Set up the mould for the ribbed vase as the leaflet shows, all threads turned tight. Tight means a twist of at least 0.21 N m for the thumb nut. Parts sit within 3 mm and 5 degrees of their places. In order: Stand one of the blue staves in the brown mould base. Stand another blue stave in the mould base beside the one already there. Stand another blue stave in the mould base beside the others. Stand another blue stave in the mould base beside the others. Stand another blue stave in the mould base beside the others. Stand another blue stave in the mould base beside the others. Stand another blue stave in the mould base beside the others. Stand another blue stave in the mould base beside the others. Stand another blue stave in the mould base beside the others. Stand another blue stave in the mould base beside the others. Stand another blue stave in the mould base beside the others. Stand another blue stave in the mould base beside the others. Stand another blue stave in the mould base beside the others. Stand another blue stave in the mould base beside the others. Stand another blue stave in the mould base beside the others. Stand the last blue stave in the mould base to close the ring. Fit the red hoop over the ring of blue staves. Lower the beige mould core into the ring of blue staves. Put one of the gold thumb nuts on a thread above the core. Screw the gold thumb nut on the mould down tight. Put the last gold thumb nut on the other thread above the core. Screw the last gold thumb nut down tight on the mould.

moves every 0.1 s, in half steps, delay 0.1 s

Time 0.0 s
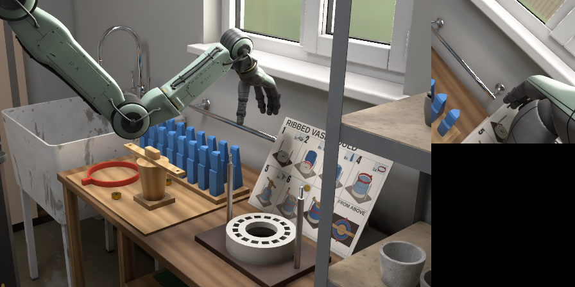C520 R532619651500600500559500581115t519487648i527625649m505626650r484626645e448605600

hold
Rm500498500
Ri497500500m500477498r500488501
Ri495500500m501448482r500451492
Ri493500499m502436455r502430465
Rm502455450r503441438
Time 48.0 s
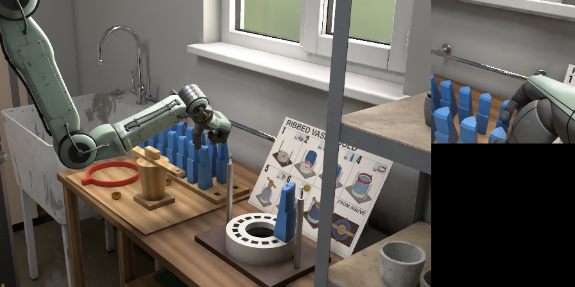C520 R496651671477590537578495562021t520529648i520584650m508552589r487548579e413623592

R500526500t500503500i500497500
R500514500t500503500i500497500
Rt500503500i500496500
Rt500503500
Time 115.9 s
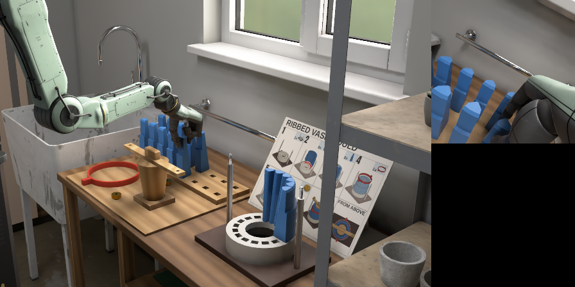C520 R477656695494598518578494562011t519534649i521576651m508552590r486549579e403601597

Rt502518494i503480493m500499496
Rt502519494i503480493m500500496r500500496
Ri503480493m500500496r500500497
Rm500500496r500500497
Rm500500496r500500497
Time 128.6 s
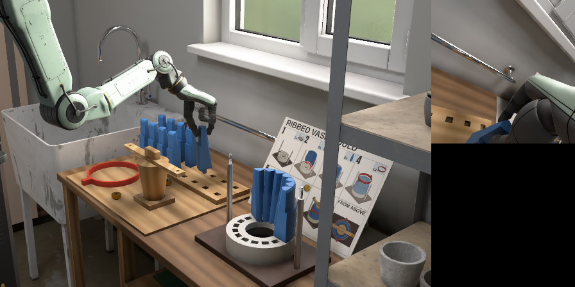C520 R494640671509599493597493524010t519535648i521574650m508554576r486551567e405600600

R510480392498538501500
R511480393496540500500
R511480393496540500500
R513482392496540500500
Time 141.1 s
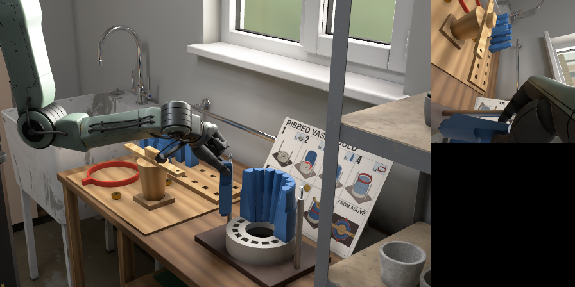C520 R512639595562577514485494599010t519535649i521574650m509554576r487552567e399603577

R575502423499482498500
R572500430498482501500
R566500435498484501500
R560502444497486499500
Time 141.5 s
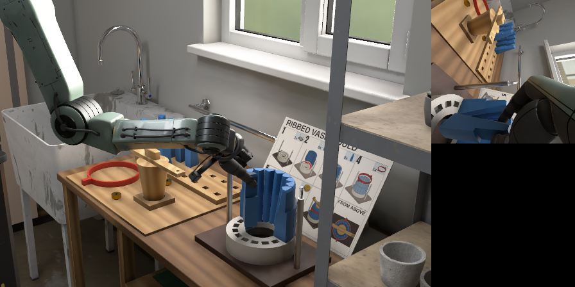C520 R528639578560576524470494595010t519535649i521574650m509554576r487552567e423597567

R551500453497488499500
R540498465499492498500
R529500474500494500500
R518500483498496501500
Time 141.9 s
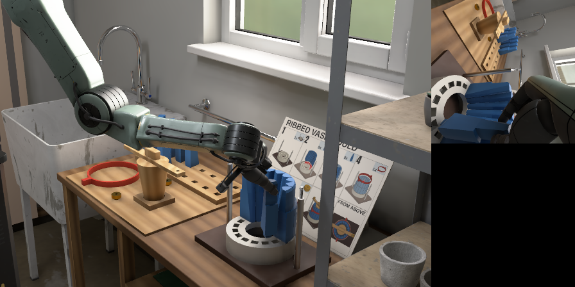C520 R538640569559576529462494592010t519535649i521574650m509554576r487552567e440587559

R512498488497498499500
R506500494
hold
hold
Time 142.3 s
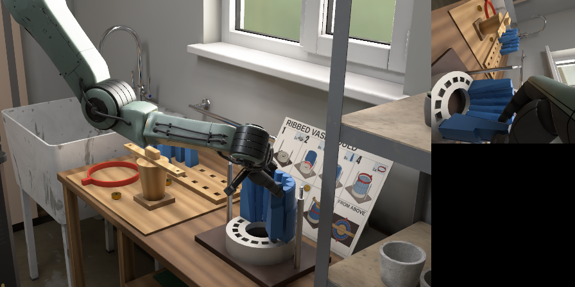C520 R541640566558576529460495592010t519535649i521574650m509554576r487552567e445583556

R505500504500494500500
R509502507502490499500
R510504508502490499500
R508504509502490499500
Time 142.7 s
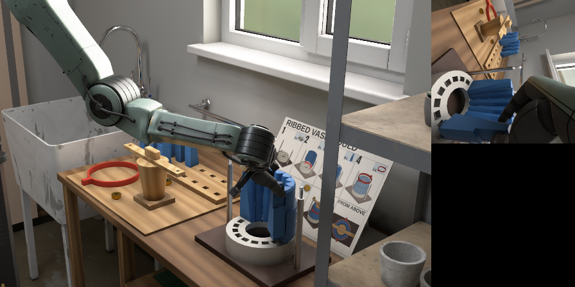C520 R542640568557575532456495590010t519535649i521574650m509554576r487552567e448581555

R505504504
R501504502500498500500
R498508501
R498510501
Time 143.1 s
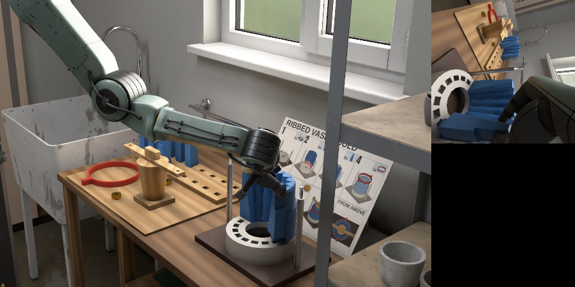C520 R543642569556575535453494588010t519535649i521574650m509554576r487552567e451578554

R500510500
R499512498
R498516501
R498518501
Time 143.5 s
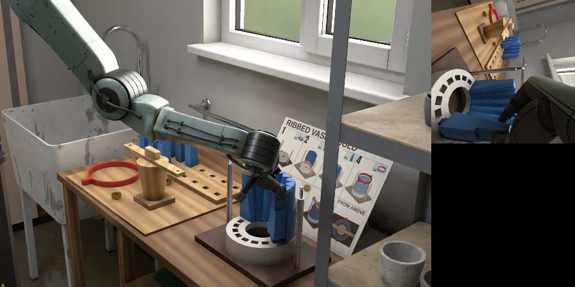C520 R543642568556575535453494588010t518535648i521574650m509554576r487552567e452577554

R499518503
hold
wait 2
R498510501
R497502499500500500500t506520494i503481494
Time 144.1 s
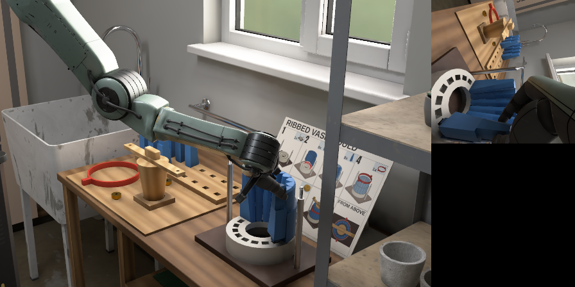C520 R543643568557574535453494588010t518535648i521575650m509554576r487552567e452577554

R499496498
R499492498
hold
hold
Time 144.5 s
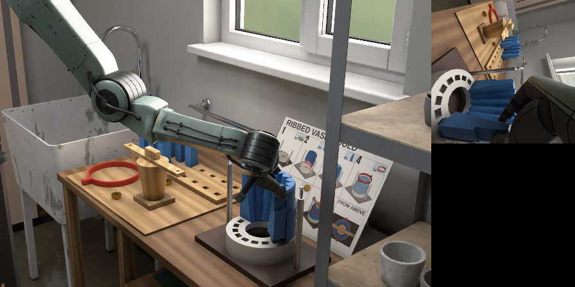C520 R543642568557575535453494588010t521536648i521575650m509554576r487552567e451578554

hold
R500498500
R500498500
R497496499t501520494
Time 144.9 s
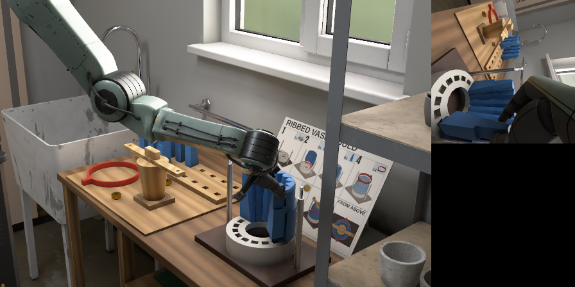C520 R543641568557574535453494588010t521536648i521575650m509554576r487552567e451578554

R496496498
R496496498
hold
hold
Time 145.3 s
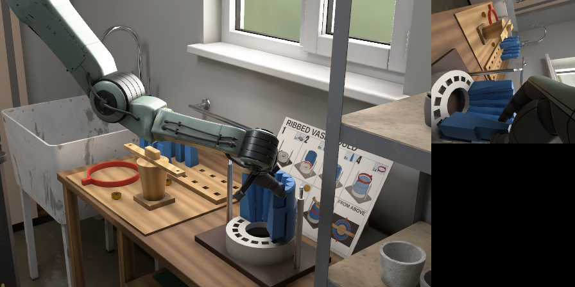C520 R542641568557574535453494588010t520536648i521575650m509554576r487552567e450579554

hold
R504500502498498497500
R506502503495494496500
R504504502
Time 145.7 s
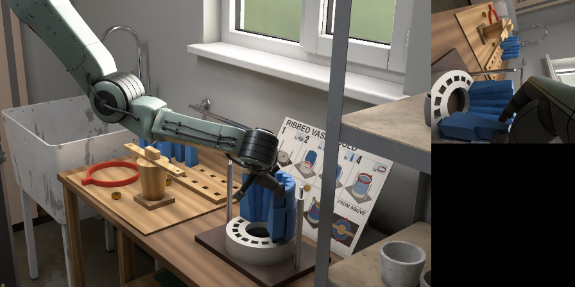C520 R542641568557574535452495588010t520536648i521575650m509554576r487552567e450579554

R501506502499498498500
R498508501
R498508501
R500508500
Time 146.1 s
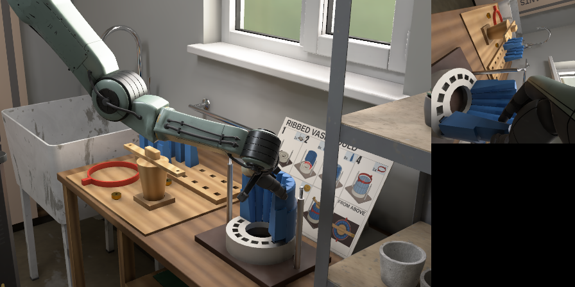C520 R543642568557574535450497587010t520536648i521575650m509554576r487552567e451578554

R500508500
hold
hold
hold
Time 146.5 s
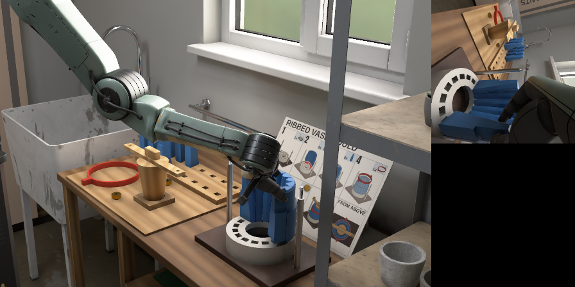C520 R543644568557574535450497587010t520536648i521575650m509554576r487552567e452577554

hold
R499510503
R499518503499498498500t501515496i503485496
R499514503t500505499i501495499
R498506501t500499500i499500500
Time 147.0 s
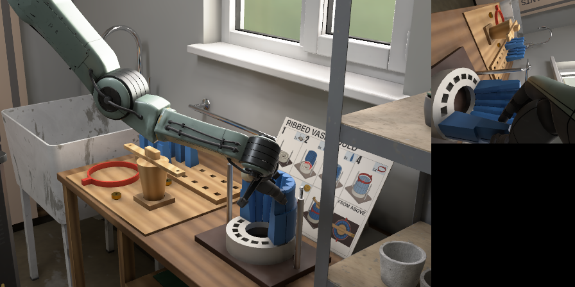C520 R543646568558574536449498586010t520536648i521575650m509554576r487552567e453577554

R498506501i499500500
R498502501t501499500i500501500
R501488502
R500474500t501498500i500503499
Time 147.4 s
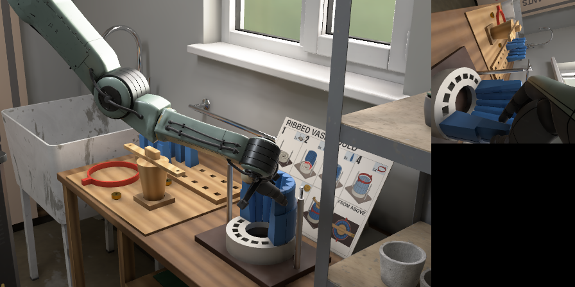C520 R543646568558574536449498586013t520533649i520577651m509554576r487552567e453576554

R498466501t499493500i499507499m500499503r500498503
R498464504t499493500i499507500m500500505r500497507
R493466516499504503500t499496500m499500507r500497508
R489470532499508503500m499500507r500499507
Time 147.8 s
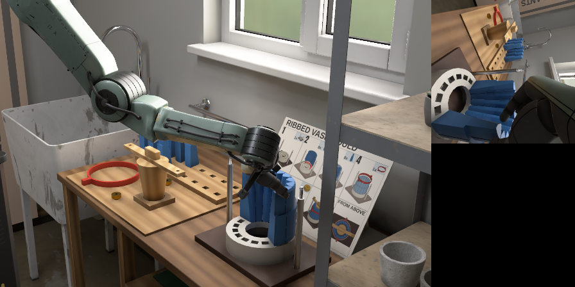C520 R543640569558574535449498586021t520528649i520583650m509553579r487550571e450579555

R480478553499512503500t500501500m500500504r500500505
R472486570499518505500m500500503
R463492587498522508500m500500503r500500502
R460496598498524508500
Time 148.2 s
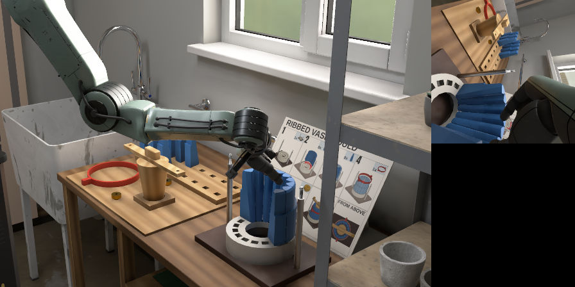C520 R539635579558576529458498591022t520527649i520585650m508553585r487549578e440588563

R460500602500524507500m500500503
R462502601500526507500
R461502599500526507500m500500502
R459502601501524509500
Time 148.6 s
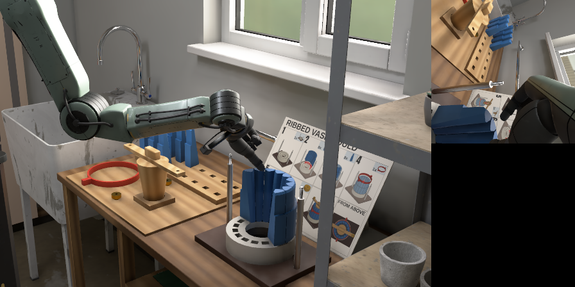C520 R531635601557581516477498597022t520528649i520585650m508553588r487549579e425597575

R459502601502524508500
R459504601502526508500
R458504599502526508500
R460504598502524508500
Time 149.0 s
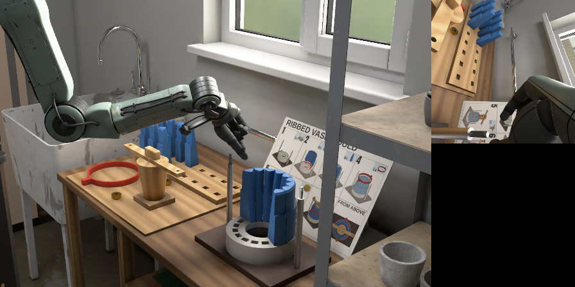C520 R522635623553584504497497600022t520528649i520585650m508553589r487549579e413601582

R460504598502524508500
R460504598502524508500
R461504599502526508500
R459504601505526509500
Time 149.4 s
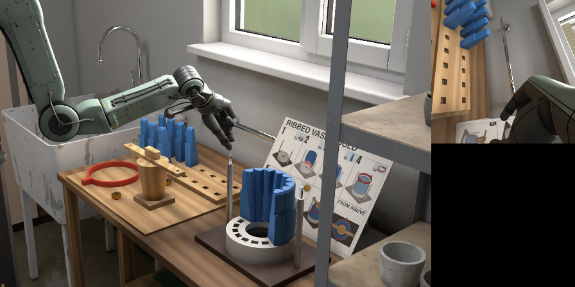C520 R513636644548588495516497599022t520528649i520585650m508553589r487549579e406602587

R458504599505526509500
R459504596505524509500
R460504598507524508500
R460504598507526508500
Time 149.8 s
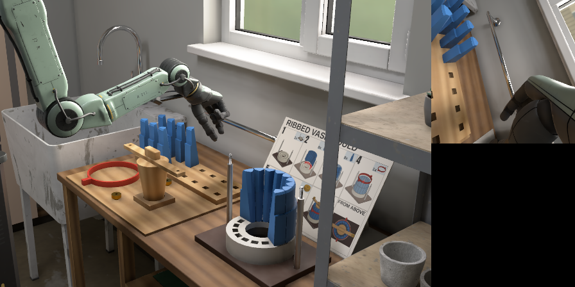C520 R504637666540591488536496593022t520528649i520585650m508553589r487549579e406601593

R460504598505526509500
R460504598505526509500
R460504598506526506500
R459506596508524505500
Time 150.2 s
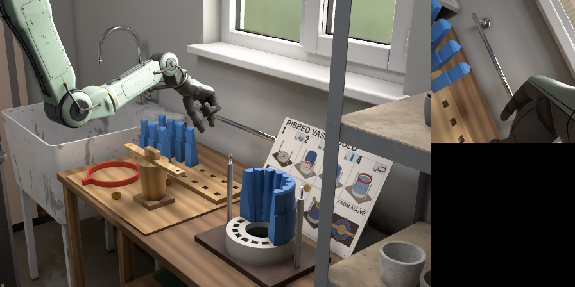C520 R495639688532593484554496584022t520528649i520585650m508553589r487549579e409599604

R460508593509524507500
R462508590509524507500
R469508577508520505500
R474512562505516504500
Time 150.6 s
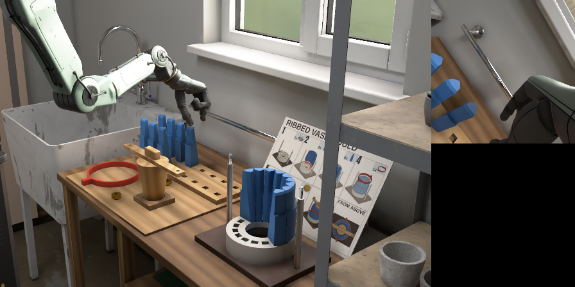C520 R486640709525595484569494572022t520528649i520585650m508553589r487549579e411593619

R483518542504512502500
R491518524503506501500
R494512510
hold
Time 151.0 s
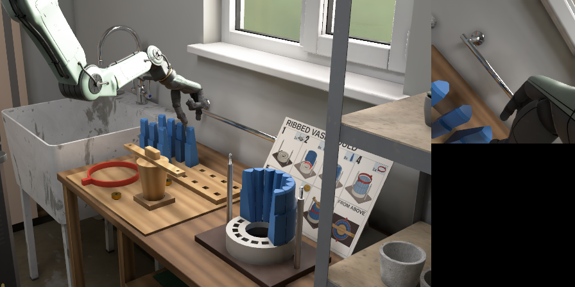C520 R482644719522596484576494565022t520528649i520585650m508553589r487549579e412589628

hold
R501518497501502502500
R501534497t500502500i500497500
R502540499t500505500i501494500
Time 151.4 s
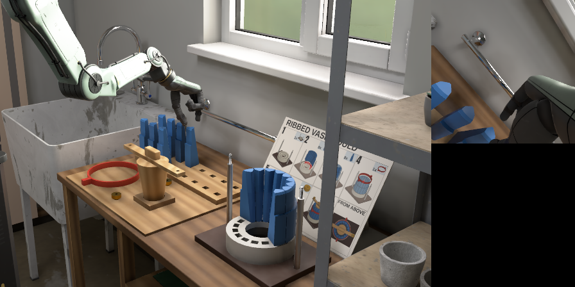C520 R482646719521596484576494564022t520528649i520585650m508553589r487549579e412589628

R502540499i501493500
R500536500t500504500i501493500
R500528500t499504500i500494500
R500514500t499504500i500494500
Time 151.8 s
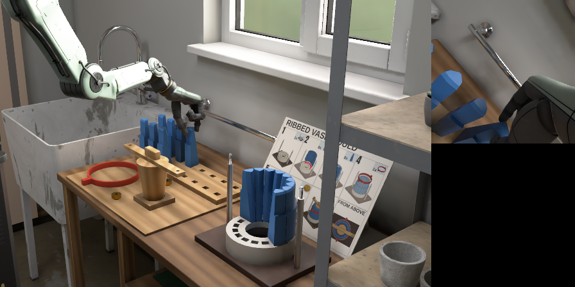C520 R482655719521597484577494564014t520532649i521578650m508553589r487549579e412588629

R499504498t500500499i500497499
Rt501507498i501491497m500500499r500500499
Rt502516496i503484495m500499496r500500496
Rt502522494i503480493
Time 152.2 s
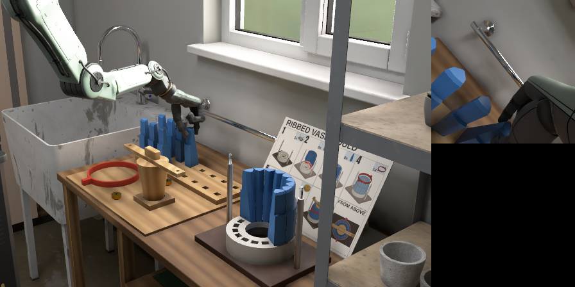C520 R482656719521597484577494564012t519533648i521574650m508553589r487549579e412588629

Rt502521494m500500496r500500496
Ri503480493m500500496r500500497
Rm500500496r500500497
Rm500500496r500501497
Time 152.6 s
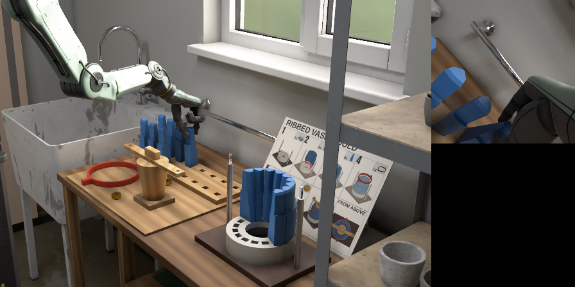C520 R482657719521597484577494564009t519535648i521574650m508553584r487549574e412588629

hold
R500490500t503520494m500500496r500501497
R500480500
R500472500m500500497r500501497
